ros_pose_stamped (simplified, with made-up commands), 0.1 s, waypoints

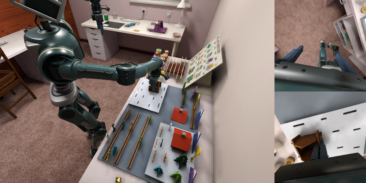R 558 -256 933, 0 0 -100, -71 -70 0, 2. L 336 244 1201, 0 0 -100, 0 -100 0, 110. Base. Camera 162 -848 1601, 29 64 -71, 91 -40 0
right_pose: {position: {x: 0.5576, y: -0.2556, z: 0.9325}, orientation: {x: 0.922, y: -0.387, z: 0.003, w: 0.001}}
right_gripper: {position: 0.0024}
left_pose: {position: {x: 0.3358, y: 0.2445, z: 1.2009}, orientation: {x: 1.000, y: 0.000, z: 0.002, w: 0.000}}
left_gripper: {position: 0.1100}
base: {forward: 0.0000, left: 0.0000, turn_left: 0.000}

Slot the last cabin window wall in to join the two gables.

right_pose: {position: {x: 0.5567, y: -0.2560, z: 0.9271}, orientation: {x: 0.922, y: -0.387, z: 0.002, w: 0.003}}
right_gripper: {position: 0.0004}
left_pose: {position: {x: 0.3382, y: 0.2436, z: 1.2009}, orientation: {x: 1.000, y: 0.000, z: 0.000, w: 0.000}}
base: {forward: -0.0001, left: -0.0001, turn_left: 0.000}
